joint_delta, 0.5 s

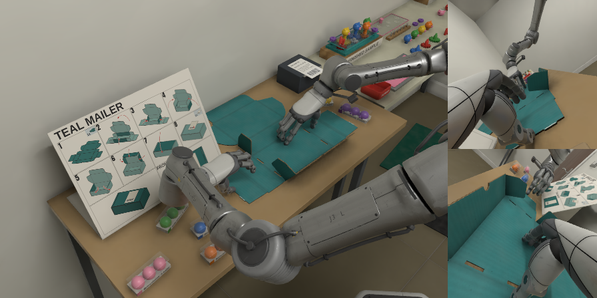R joints 43 36 -62 93 68 -46 -31, 618 -59 14, 13 2 -99, 13 99 3, 104, tips 8 -13 132, 23 111 135, 5 111 134, -11 113 131. L joints 28 41 -26 70 122 -77 -92, 581 234 37, 1 -58 -81, 1 81 -58, 60, tips 13 -13 134, 25 -89 136, 6 -90 135, -11 -91 131. Torso joints 805. Base. Camera -4 819 916, 55 -49 -68, -66 -75 0

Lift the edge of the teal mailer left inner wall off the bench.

R499492492478514500481500t500504501i501500500m502500501r500500500 L503496497508498504513501t499502500i500499500r500500500 T499 B500500500
